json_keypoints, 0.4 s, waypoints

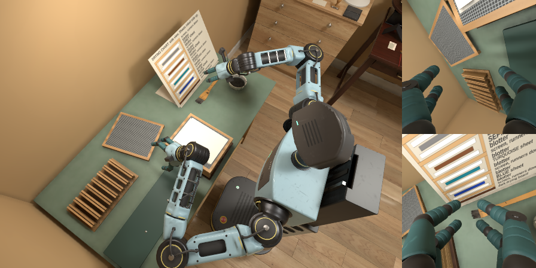R 503 -301 1029, 67 -4 -74, -38 -88 -29, 24, tips 18 -20 131, 19 20 131, -19 19 131, -19 -20 132. L 509 124 982, 67 2 -74, -66 47 -58, 89, tips 19 53 131, 19 -53 131, -19 -53 131, -19 53 131. Base. Camera 243 379 1853, 17 -42 -89, -89 -45 4
{"right": {"points": [422.8, -296.1, 1118.3, 511.3, -281.9, 1035.6, 494.8, -320.4, 1022.9], "thumb": [18.2, -19.8, 131.2], "index": [18.6, 20.2, 131.1], "middle": [-18.6, 19.4, 130.8], "ring": [-18.6, -20.4, 131.6]}, "left": {"points": [428.5, 121.4, 1071.5, 472.7, 149.7, 950.5, 545.0, 98.0, 1014.3], "thumb": [18.5, 52.7, 131.0], "index": [18.6, -52.9, 131.3], "middle": [-18.6, -52.7, 131.3], "ring": [-18.6, 53.0, 131.3]}, "base": [0.0, 0.0, 0.000]}

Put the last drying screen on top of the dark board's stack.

{"right": {"points": [422.7, -296.8, 1082.1, 511.3, -282.5, 999.6, 494.7, -321.3, 986.8], "thumb": [18.2, -19.5, 131.2], "index": [18.6, 20.4, 131.2], "middle": [-18.6, 19.7, 130.8], "ring": [-18.6, -20.3, 131.7]}, "left": {"points": [428.9, 121.4, 1035.6, 472.9, 149.9, 914.4, 545.6, 97.9, 978.5], "thumb": [18.5, 52.9, 131.0], "index": [18.6, -53.4, 131.1], "middle": [-18.6, -53.2, 131.1], "ring": [-18.6, 53.4, 131.2]}, "base": [-0.2, 0.1, 0.000]}
